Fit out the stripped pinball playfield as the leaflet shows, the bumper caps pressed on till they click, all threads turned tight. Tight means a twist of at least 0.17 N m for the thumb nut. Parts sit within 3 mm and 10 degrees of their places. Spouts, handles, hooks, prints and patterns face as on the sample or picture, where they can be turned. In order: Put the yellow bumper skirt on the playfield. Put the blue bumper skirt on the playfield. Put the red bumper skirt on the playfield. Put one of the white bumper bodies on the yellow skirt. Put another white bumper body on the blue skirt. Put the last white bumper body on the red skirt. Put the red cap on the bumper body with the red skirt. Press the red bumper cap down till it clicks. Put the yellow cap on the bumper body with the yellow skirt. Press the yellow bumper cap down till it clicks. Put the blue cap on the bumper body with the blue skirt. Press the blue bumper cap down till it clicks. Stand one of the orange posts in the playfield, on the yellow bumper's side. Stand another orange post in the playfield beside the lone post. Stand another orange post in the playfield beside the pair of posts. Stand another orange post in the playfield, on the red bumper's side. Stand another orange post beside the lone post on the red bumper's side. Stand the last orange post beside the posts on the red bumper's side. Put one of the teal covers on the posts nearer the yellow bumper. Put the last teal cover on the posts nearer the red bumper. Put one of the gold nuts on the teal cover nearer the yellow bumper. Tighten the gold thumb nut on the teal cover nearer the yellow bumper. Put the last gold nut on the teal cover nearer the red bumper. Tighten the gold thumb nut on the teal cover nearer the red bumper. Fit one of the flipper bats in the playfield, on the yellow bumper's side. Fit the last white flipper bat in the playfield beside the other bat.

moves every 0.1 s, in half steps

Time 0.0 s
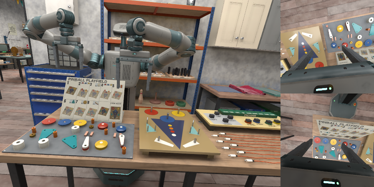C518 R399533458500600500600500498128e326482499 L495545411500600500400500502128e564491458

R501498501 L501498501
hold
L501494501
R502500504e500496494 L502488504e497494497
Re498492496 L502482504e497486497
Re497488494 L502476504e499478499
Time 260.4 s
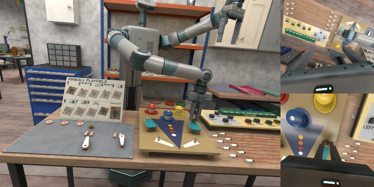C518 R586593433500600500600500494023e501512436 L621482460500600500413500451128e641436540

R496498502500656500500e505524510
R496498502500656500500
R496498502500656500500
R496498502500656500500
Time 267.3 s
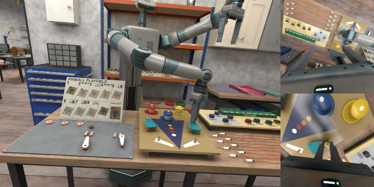C518 R585593433500600500571500570022e502509436 L621482460500600500413500451128e641436540

R497498500500612500500
R497498500500636500500
R497498500499648501500e505520510
R497498500499652501500
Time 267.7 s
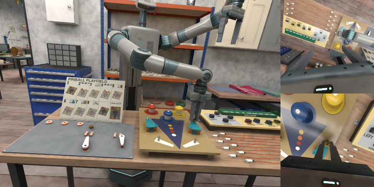C518 R586593433500600500597500524022e501511436 L621482460500600500413500451128e641436540

R497498500499654501500
R497498500499656501500
R497498500499656501500
R494498500499656501500
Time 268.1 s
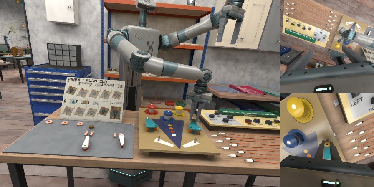C518 R586593433500600500584500445022e501514437 L621482460500600500413500451128e641436540

R494498500499656501500e506526514
R494498500500656503500
R494498500500656503500
R494498503500656503500
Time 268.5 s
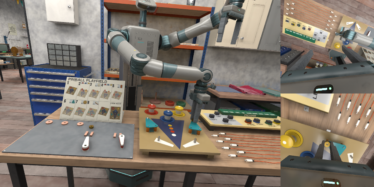C518 R586593433500600500506500400022e501518438 L621482460500600500413500451128e641436540

R494498503499656501500
R494498503499656501500
R494498503499656501500
R494498503500656503500e511532521
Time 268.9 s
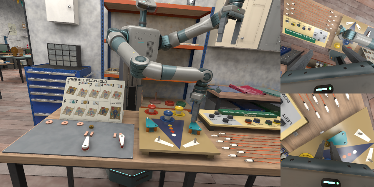C518 R586593433500600500430500428022e501522440 L621482460500600500413500451128e641436540

R494498503500656503500
R494498503500656503500
R496498504500656503500
R496498504500656503500
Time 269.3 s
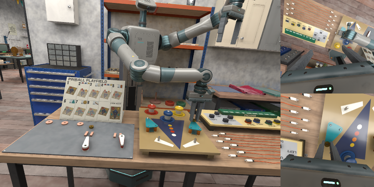C518 R586593433500600500400500503022e500527442 L621482460500600500413500451128e641436540

R496498504500656503500
R496498504501654501500
R497498503501646501500
R497496503501632501500
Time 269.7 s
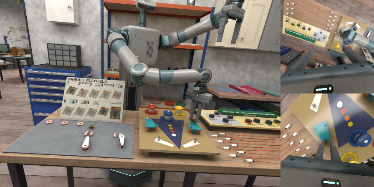C518 R586593433500600500427500569022e501532445 L621482460500600500413500451128e641436540

R497496503501594501500
hold
R497496503501524501500
hold
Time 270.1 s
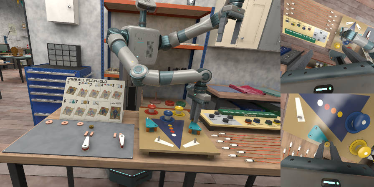C518 R585593433500600500468500595022e501534447 L621482460500600500413500451128e641436540

hold
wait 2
R497496503501500501511
hold
hold
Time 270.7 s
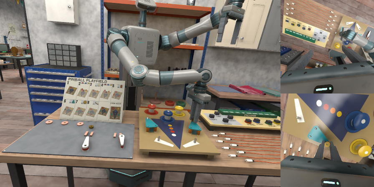C518 R585593433500600500471500596022e502534447 L621482460500600500413500451128e641436540

hold
hold
hold
R497500500501494499500
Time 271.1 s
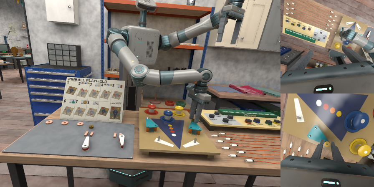C518 R586593433499600500470499596033e502534447 L621482460500600500413500451128e641436540

R497498500501462499500
R497498500500424500500
R497498500500388500500
R496498502500366500500e502474486
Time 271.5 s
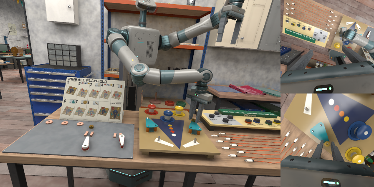C518 R586593433499600500436499577033e502532446 L621482460500600500413500451128e641436540

R496498502500354500500
R496498502500348500500
R496498502500344500500
R497496500500344500500
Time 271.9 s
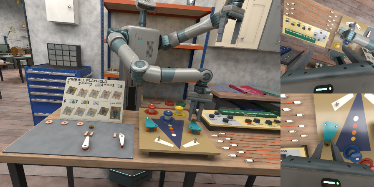C518 R586593433499600500400499507033e501527443 L621482460500600500413500451128e641436540

R497498500500344500500
R497498500501344499500
R497498500501344501500
R497496500501344501500
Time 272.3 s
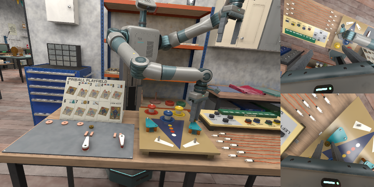C518 R586593433499600499428499431033e501522440 L621482460500600500413500451128e641436540

R497496500500344500500
R497498500500344500500
R497498500501344499500e501484493
R496498502501344501500
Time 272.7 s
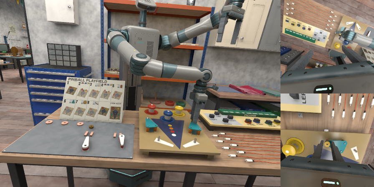C518 R586593433500600499502499400033e501518438 L621482460500600500413500451128e641436540

R496498502501344501500
R499496501500344500500
R499498501500344500500
R499496501501344499500
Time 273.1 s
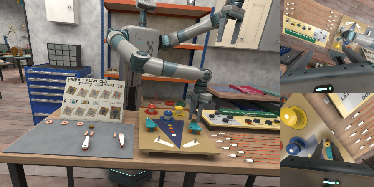C518 R586593433500600499575499434033e501515437 L621482460500600500413500451128e641436540

R496498502501344501500
R496498502501344501500
R496498502500344500500
R499496501500346500500
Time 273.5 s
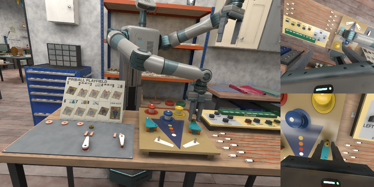C518 R586593433500600500599500511033e501511436 L621482460500600500413500451128e641436540

R497498503500354500500
R497498500500368500500
R497498500500406500500
hold
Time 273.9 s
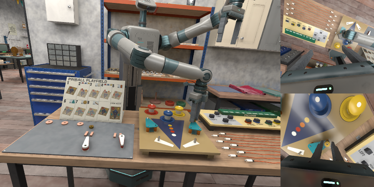C518 R586593433501600500572500569033e501509435 L621482460500600500413500451128e641436540

R496498502500476500500
hold
hold
hold
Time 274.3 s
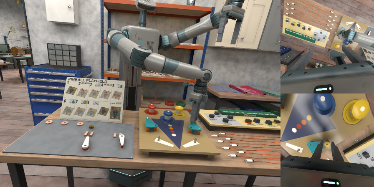C518 R586593433500600500567500574033e501509435 L621482460500600500413500451128e641436540

R499498501500500500466
hold
hold
hold
R499498501500506500500
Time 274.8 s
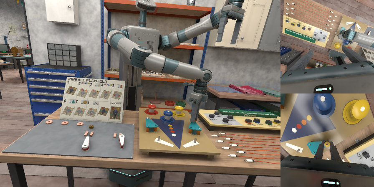C518 R586593433500600500567500574024e501509435 L621482460500600500413500451128e641436540

R499498501500538500500
R499498501500576500500
R497498500500612500500e502520507
R497498500500636500500
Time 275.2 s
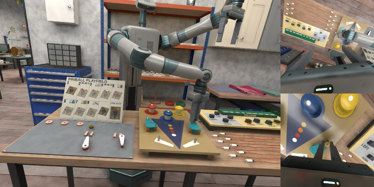C518 R586593433500600500590500543024e501510436 L621482460500600500413500451128e641436540

R497498500500648500500
R497498500500654500500
R497498500500656500500
R497498500499656499500
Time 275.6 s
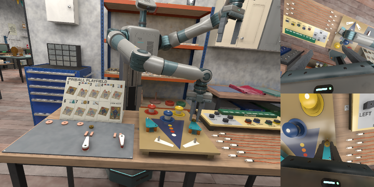C518 R586593433500600500596500474024e501513436 L621482460500600500413500451128e641436540

R497498500499656499500
R497496500499656499500
R496496502499656499500
R496496502499656499500
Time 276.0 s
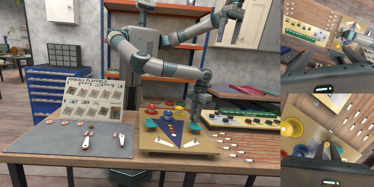C518 R586593433500600499536500407024e501515437 L621482460500600500413500451128e641436540

R496496502500656500500e504528514
R496496502500656500500
R496496502499656501500
R496496502499656501500
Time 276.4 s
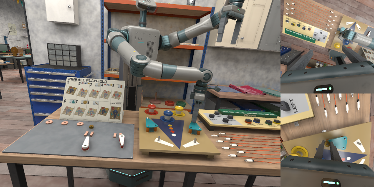C518 R586593433500600500456499410024e501520439 L621482460500600500413500451128e641436540

R496496502499656501500
R494496503499656501500
R494496503499656501500
R494496503499656501500e508532521
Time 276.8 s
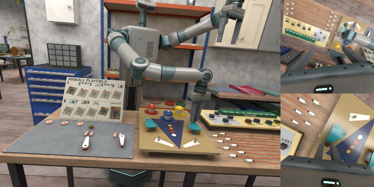C518 R586593433499600500407499463024e501523441 L621482460500600500413500451128e641436540

R494496503499656501500
R496496504500656500500
R496496504500656500500
R497496503500654500500
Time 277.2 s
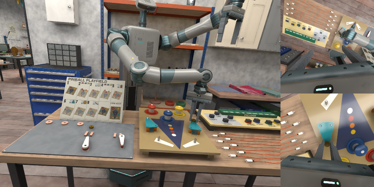C518 R586593433500600500410500543024e501529443 L621482460500600500413500451128e641436540

R497496503500646500500
R497496503500632500500
R497496503500594500500
hold
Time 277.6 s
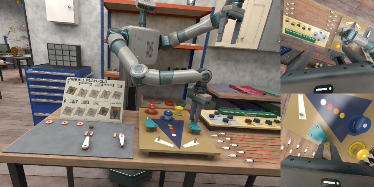C518 R585593433500600500464500593024e501533446 L621482460500600500413500451128e641436540

hold
R497496503500508500500
hold
hold
hold
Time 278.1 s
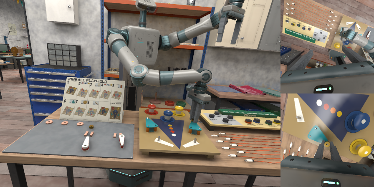C518 R585593433500600500470500595024e501534447 L621482460500600500413500451128e641436540

R497496503500500500510
hold
hold
hold
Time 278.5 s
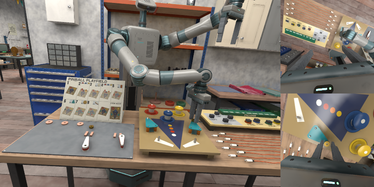C518 R586593434500600500470500595034e502534447 L621482460500600500413500451128e641436540

R497498500500494500500
R497498500500468500500
R497498500500436500500
R497498500500400500500
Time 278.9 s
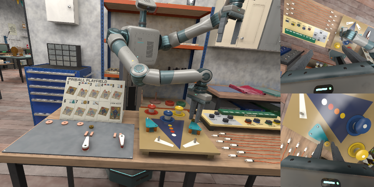C518 R586593433500600500453499588034e502533446 L621482460500600500413500451128e641436540

R496498502500372500500
R497496500501356499500e501472484
R497496500501348499500
R497498500501346499500
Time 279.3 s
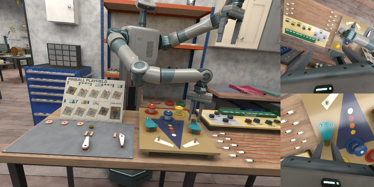C518 R586593433499600500405499532034e501528443 L621482460500600500413500451128e641436540

R497498500501346499500
R496498502500344500500
R496496502500344497500
R496498502501344499500
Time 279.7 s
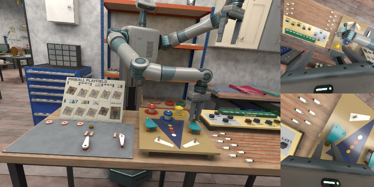C518 R586593433499600500408499461034e501524441 L621482460500600500413500451128e641436540

R497498500501344499500
R497498500501344499500
R497496500501344499500
R499496501501344499500
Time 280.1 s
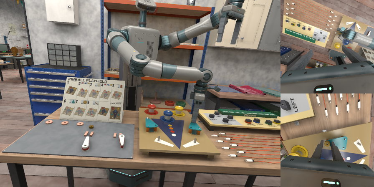C518 R586593433500600500476500403034e501519439 L621482460500600500413500451128e641436540

R497498503500344497500
R499498501500344497500
R496498502501344499500
R497498500500344500500
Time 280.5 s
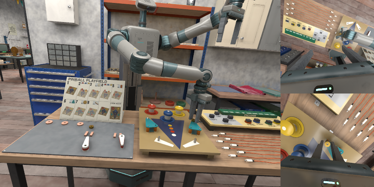C518 R586593433500600500547500412034e501515437 L621482460500600500413500451128e641436540

R497496500500346500500e507488501
R497498503500344500500
R497498503501348499500
R496498502501358499500
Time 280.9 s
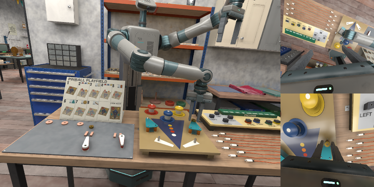C518 R586593434500600501599500484034e501513437 L621482460500600500413500451128e641436540

R497496500501378499500
R497496500500416500500
hold
hold
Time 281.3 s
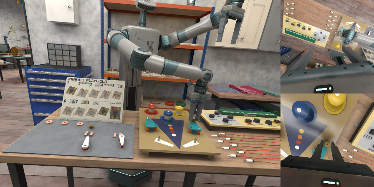C518 R586593433500600501596500528034e502511436 L621482460500600500413500451128e641436540

hold
hold
R496498502
R496498502499500499466
